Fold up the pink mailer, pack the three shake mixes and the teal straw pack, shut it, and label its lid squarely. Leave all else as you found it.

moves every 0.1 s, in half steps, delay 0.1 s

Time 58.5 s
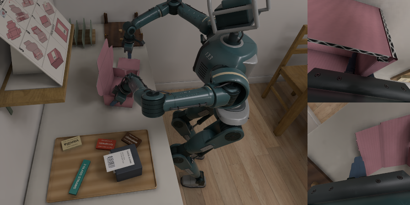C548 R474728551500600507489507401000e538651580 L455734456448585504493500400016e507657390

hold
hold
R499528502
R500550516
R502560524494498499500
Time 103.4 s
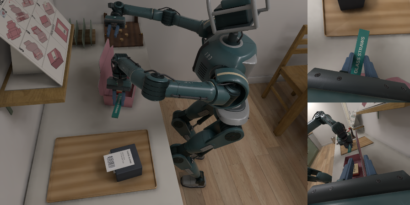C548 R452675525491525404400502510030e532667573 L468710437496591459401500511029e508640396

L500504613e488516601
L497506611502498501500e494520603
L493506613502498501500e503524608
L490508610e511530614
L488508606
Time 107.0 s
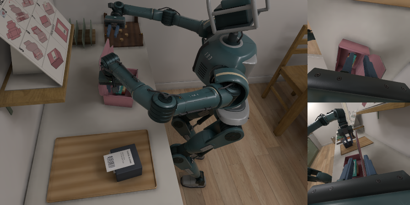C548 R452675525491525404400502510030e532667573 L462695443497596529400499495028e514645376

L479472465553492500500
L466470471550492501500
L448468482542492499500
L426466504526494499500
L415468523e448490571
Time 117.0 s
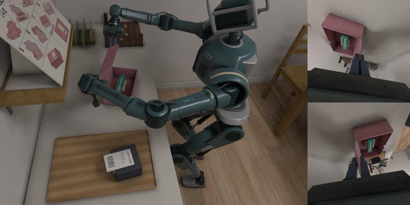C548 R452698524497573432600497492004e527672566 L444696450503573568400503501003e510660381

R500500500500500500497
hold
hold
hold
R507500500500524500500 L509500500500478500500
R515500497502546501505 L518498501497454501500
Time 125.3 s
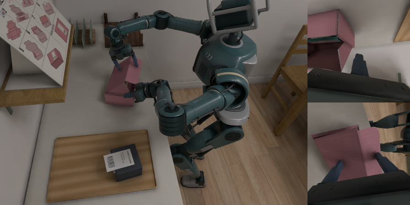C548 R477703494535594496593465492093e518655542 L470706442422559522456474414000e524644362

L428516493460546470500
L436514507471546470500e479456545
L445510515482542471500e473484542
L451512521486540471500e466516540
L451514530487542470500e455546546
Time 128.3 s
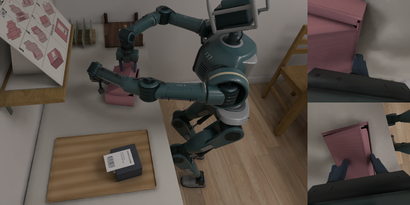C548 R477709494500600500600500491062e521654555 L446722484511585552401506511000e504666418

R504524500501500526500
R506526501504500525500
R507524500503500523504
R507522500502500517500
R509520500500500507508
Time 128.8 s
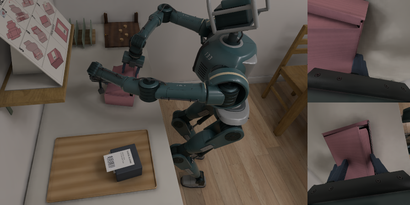C548 R478714493477597502597523491066e524655560 L446722484511585552401506511000e504666418

R514516499500500488500
R514510499498500471503
R513514498496500463500
R510526499497500466500
R505532499498500476500
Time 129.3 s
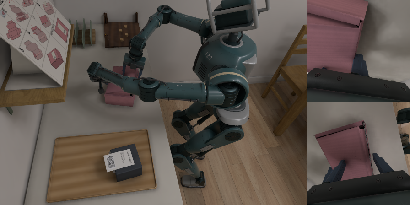C548 R481718493490600500599510491078e523658558 L446722484511585552401506511000e504666418

R502530501500500484500
R500520500
hold
hold
R491470511499500495460 L480490470497488501540
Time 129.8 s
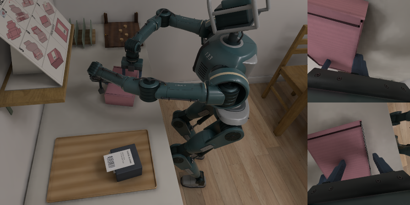C548 R482721493498600500600502491077e522660557 L446722484511585552401506511000e504666418

R481434529499500495460e508464514 L466474439496474502540
R474434561499500497460 L469458413494462503540
R474464589500500500460 L488450408493456505540e511438389
R473484609500500500460 L498452402491448504540e524428385
R472488610500500500460 L504458401489440503540e533430397
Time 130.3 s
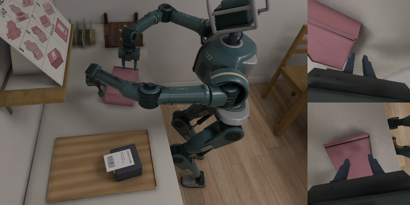C548 R477711505500600500600500491047e525655563 L441714469496587549401503486026e504658401

R473488609500500500462 L510472406488430500539e536430421
R474490602 L515482414487424499500e535428446
R485494567 L517492422486422497500
L518494425484420496500e523456481
L515496426485420494500e516470488
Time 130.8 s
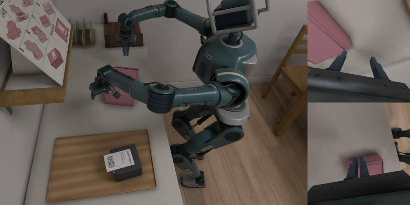C548 R471708531500600499600500491000e533655574 L444708443469592524434497425074e514638381

L515498426487420495500e509486492
R500502500 L514498427488420493500e505494496
L517500427489418491500e500504496
L515498426493418489500
L518500425494418487500
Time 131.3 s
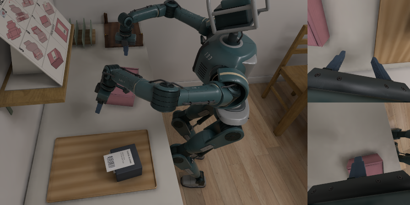C548 R471708530500600500600500491000e533655574 L448707426470595493492490401074e515636379

L517500427495420485500
L517500429495422485500e496516500
L518502425497422485500
L518502420499420486500
L518502416499420486500
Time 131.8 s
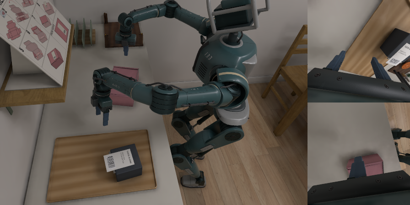C548 R471708530500600500600500491000e533655574 L453707404499597475564481425074e515640378

L520502412501420487500
L521502406504422489500e510516474
L523502403508426491500e514516467
L524502401510426490500e514520467
L524504401510426490500e512524470
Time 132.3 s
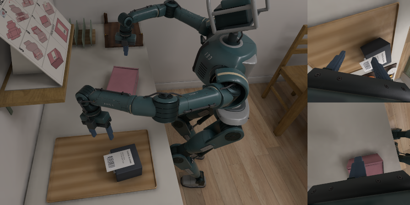C548 R471708530500600500600500491000e533655574 L458707383523596486594474477074e517643373

L523504403508428491500
L522504409508434491500
L515502442506458494500
hold
L498500499
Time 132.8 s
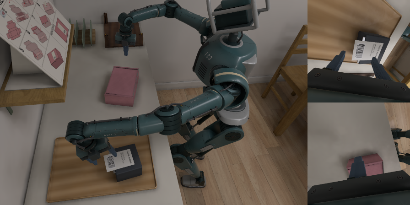C548 R471708530500600500600500491000e533655574 L464708360533594511589465529074e519650367

hold
hold
L514526512500500500500
L527548522499498502500
L532554521
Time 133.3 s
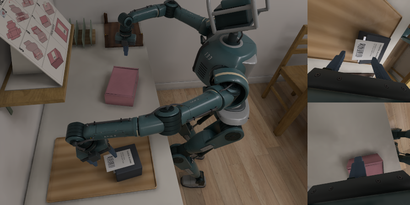C548 R471708530500600500600500491000e533655574 L464710361533594511589466529074e520650366

L527542513
L518522508
L510500503
L504486500e501488498
L503484499
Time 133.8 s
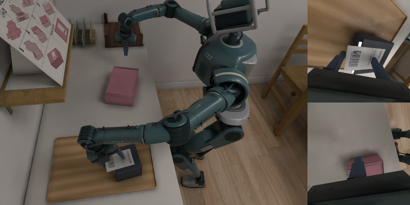C548 R471708530500600500600500491000e533655574 L470718364532594511589466531074e525652359

L502484501
L503484502
L508482502
L511482504
L515484506
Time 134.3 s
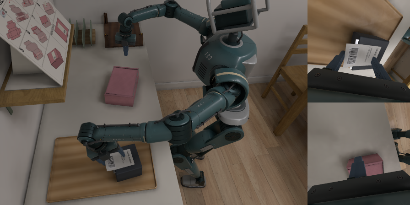C548 R471708530500600500600500491000e533655574 L472714365532594511589466531075e528649357

L513486505
L510492503
hold
hold
L500500500500500500460
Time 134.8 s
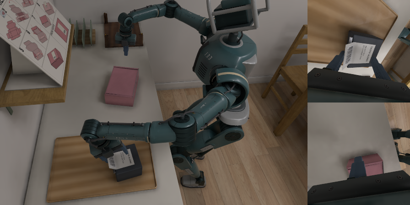C548 R471708530500600500600500491000e533655574 L474711366532594511589466530074e530648356

L500500500500500500460
L500502500500500500460
L500502500500500500460
L500502500500500500461
hold
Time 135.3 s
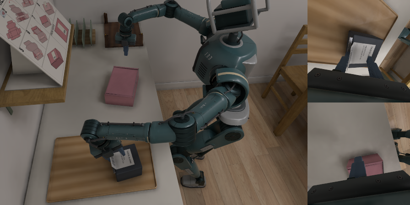C548 R471708530500600500600500491000e533655574 L474712366532594511589466530040e529648356

hold
hold
hold
hold
hold
hold
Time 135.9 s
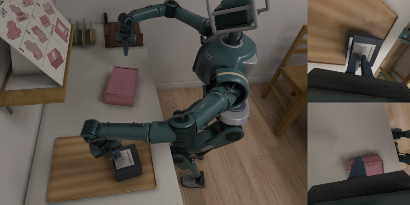C548 R471708530500600500600500491000e533655574 L474712366532594511589466531014e530648356

L498502499
L490504497
L481506494
L476508493
L477508492
L487506495
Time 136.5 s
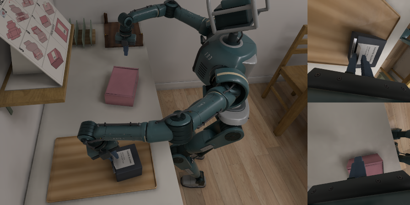C548 R471708530500600500600500491000e533655574 L471713365532594511589466531014e526649358

hold
L500500500
hold
L498500499500500500486
hold
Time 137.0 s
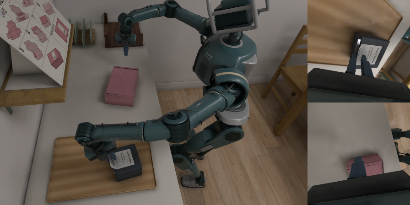C548 R471708530500600500600500491000e533655574 L469713364532594511589466531014e525650360

hold
hold
hold
hold
L505484503
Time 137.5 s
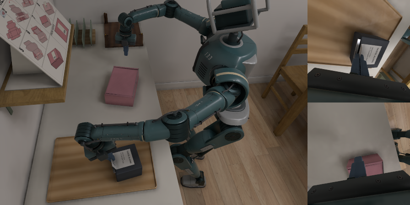C548 R471708530500600500600500491000e533655574 L469713364533594511589466530000e525650360

L511466504
L521448507
L526444508e526470483
L526442510
L524442518501506498500
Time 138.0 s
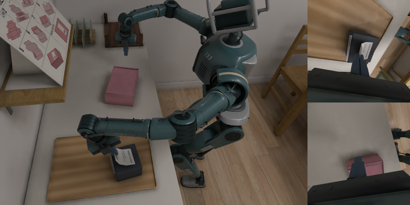C548 R471708530500600500600500491000e533655574 L474701366532594511589466530000e531644356

L516450544499530495500
L507462573498554492500
L497476595497572489500
L493486602498580487500e450476564
L491490601498582487500e450476571
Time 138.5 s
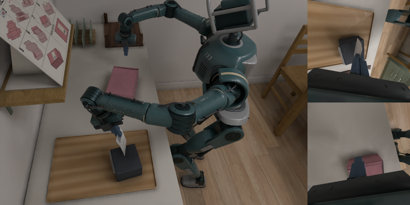C548 R471708530500600500600500491000e533655574 L476692382538592494592461493000e527639361

L491492601498582487500e454480573
L491492601497582489500e457484575
L491492601496582491500e464484576
L491494601493582492500e469486579
L490496602492582493500e473486579
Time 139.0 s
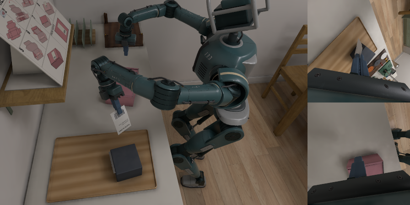C548 R471708530500600500600500491000e533655574 L474690410528587461554452431000e514633385

L490498602491582495500e479486578
L491498601490582497500e484486576
L491498601489582499500e489488572
L491498601491582500500e494488568
L491500601491580500500e498490561
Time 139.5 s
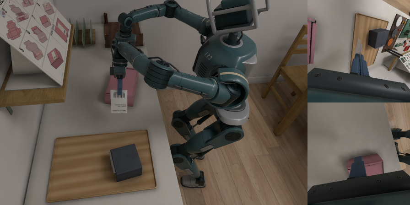C548 R471708530500600500600500491000e533655574 L471689437493582444493444418000e510630404

L489502600491580500500e501490556
L491502601492582502500e503490548
L493504602494582506500e504490537
L492506599495582509500e505492528
L491506601495582509500e504494521
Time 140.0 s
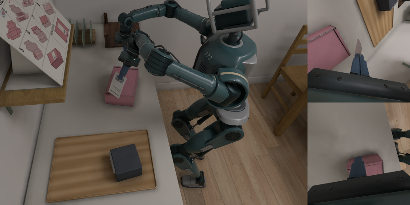C548 R471708530500600500600500491000e533655574 L469690461456578456446438443000e510628415

L492506599495582509500e503498515
L493506602495582509500e500502509
L494506600495582509500e496506502
L493508593496576507500e496510500
L495504557499548506500
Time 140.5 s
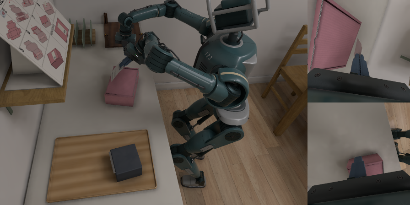C548 R471708530500600500600500491000e533654574 L466692487431572496428430496000e511628419

L497502521501520503500
L499500502
hold
hold
hold
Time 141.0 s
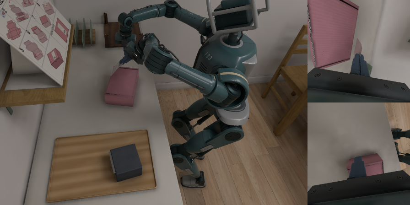C548 R471708530500600500600500491000e533655574 L466692492429571507430429507000e510629419

R495500493500500496500 L509528500
R488500484500500493500 L519554499
R486502480500500491500 L526560499
R486500480500500491500 L529546498
R489500480498500492500 L531538499
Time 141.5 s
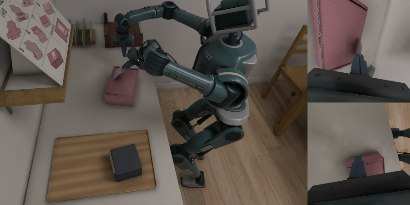C548 R469708527505600500599495491000e530655570 L469702491429570506430429506000e509633420

R489500480498498492500 L527538497e498510512
R488500481500498493500 L520538498
R488500481500500491500 L516538500501500498500
R488500481500500491500 L512538500
R486502476500500493500 L509532500
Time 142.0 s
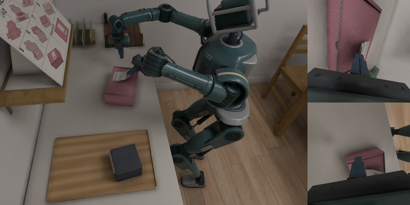C548 R465708522513599499599487491000e524655561 L475712491430571506430429506000e508637423

R491506447 L505518499
R497512416499500497500
R499514401e477502432
R500520403
R503536421
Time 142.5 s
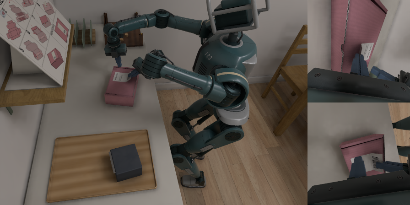C548 R464711504516599499598484491000e519657548 L476715491430571506430429506000e507639424

R509556443
R508552470
R506536490
R501518498
hold
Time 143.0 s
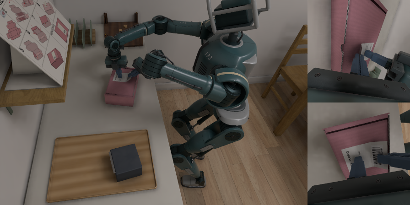C548 R465720494515599499598485491000e517662540 L476715491429571506430429506000e507639424

hold
L499500502498500499510
L497498501
L496494502500500500500
L495494497
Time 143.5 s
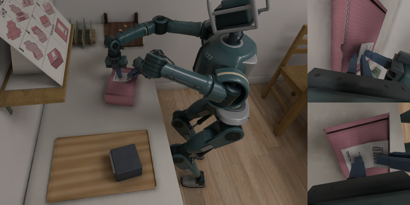C548 R465720494515599499598485491000e517662540 L476715491430571506429429506010e507639424

L498494476500506500500
L500494452500510500500
L502492439500512500500e504478433
L502492436498514499500e508476426
L499486433498524496500e515474405
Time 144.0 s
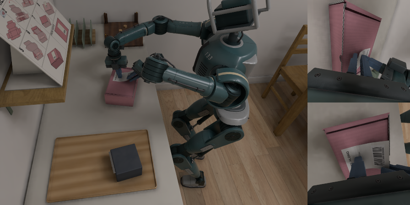C548 R465720494515599499598485491000e517662540 L476712481430570511430429511010e507636414

L498480427499536495500e528474382
L497476425497544494500
R503510499500500500540 L496474426495548493540e553486367
R504498500498500499540 L492468422493544492540e561506365
R505488499500500500540 L489464415493536492540e566524372
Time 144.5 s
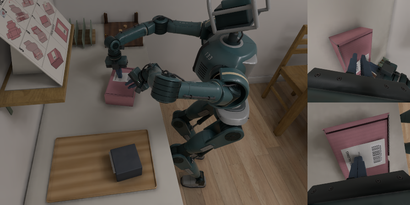C548 R466720494515599499598485491009e517662540 L476706460444575534436434540021e519631377

R504488500500500504540 L488464412493532492540e567536386
R509492500500500512540 L488464412492530493536e564546403
R511498501501500514539 L489466411491532492500e561538425
R510500499501500514500 L490468416491530492500
R508500498501500514500 L495478449494520494500
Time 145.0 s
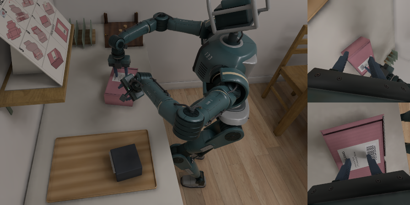C548 R468719494507600499599493491050e518660545 L473697440459581543444441558061e533639356

R509502500502500513500e508488523
R506512501500500507500
R502522501
R500520500
R500510500
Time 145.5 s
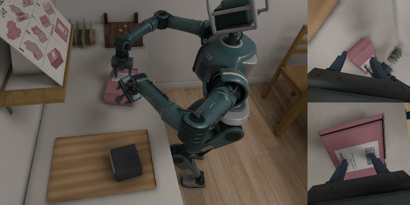C548 R469721494500600500600500491066e519659550 L473695436463582544447443563066e537641352

hold
L498502499
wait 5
L497502501
hold
hold
hold
R503464506
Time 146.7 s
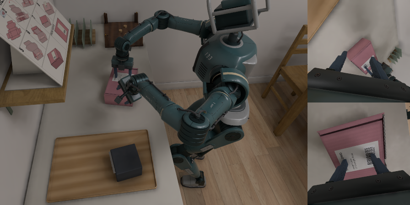C548 R469721494499600500600501491066e520659550 L473695436463582544447443563066e536641352

R507426520
R516420553
R528448585e536472578
R530470605e547482591
R531476607e552488587 L500500500
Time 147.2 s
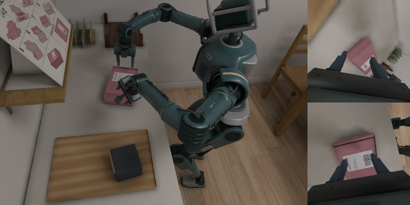C548 R474706510500600500600500491066e526652564 L473695436463582544447443563066e536640352

R532478606e554492579
R534478607e559492575
R534478607
R530478600500500500500
R519488564
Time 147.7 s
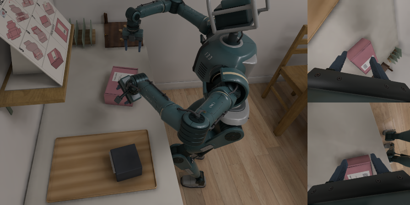C548 R482700537500600499600500491066e542651584 L473695436463582544447443563066e536640352

R506496522
hold
hold
R500500500
hold
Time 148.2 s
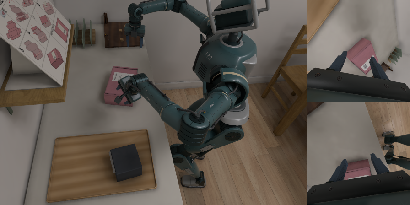C548 R483700540500600500600500491066e544651585 L473695436463582544447443563066e536640352

hold
hold
hold
hold
hold
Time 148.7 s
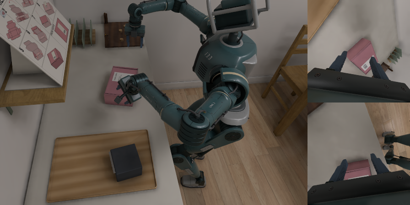C548 R483700540500600500600500491066e544651585 L473695436463582544447443563066e536640352

done
